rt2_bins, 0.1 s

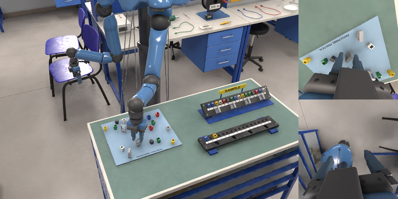R 271 -400 -7, 0 0 -100, -42 -91 0, 94. L 607 400 92, 2 1 -100, 29 -96 -1, 32. Base. Camera 1400 1024 1148, -65 -44 -62, -55 84 -3

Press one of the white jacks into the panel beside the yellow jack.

0 128 128 128 128 128 128 0 138 116 126 128 130 106 169 128 128 128
